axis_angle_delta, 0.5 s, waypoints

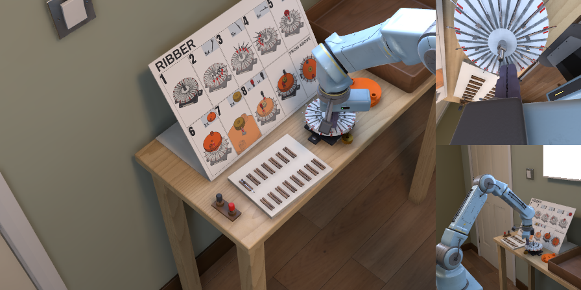R 570 24 821, 0 -1 -100, -74 -67 0, 0. Camera 4 796 1887, 51 -40 -77, -69 -72 -8

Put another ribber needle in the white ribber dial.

position: 0.0 0.0 -0.2; rotation: 1.00 0.04 -0.04 0.5; gripper: 1.5
